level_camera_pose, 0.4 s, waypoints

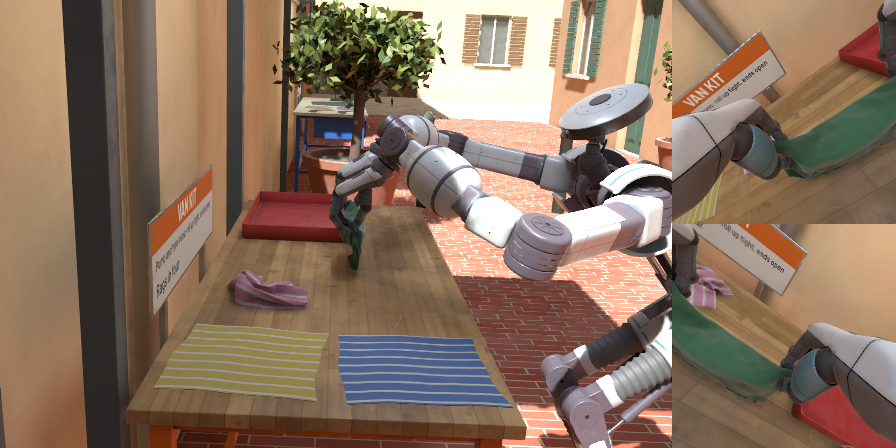R 68 463 1956, 0 100 0, -100 0 -4, 0, tips 20 53 151, 29 70 154, 6 64 151. L 59 462 1711, 0 100 -1, 100 0 -6, 0, tips 21 -53 151, 30 -71 154, 6 -66 151. Base. Camera 1459, 1 26 97, 100 -4 0
R517616739500600500400500496000t500500500i500500500m500500500 L515615678500600499600500494000t500500500i500500500m500500500 B500500500

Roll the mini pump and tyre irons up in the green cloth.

Rt504519492i500482493m500499499 Lt503481492i499516494m500502499
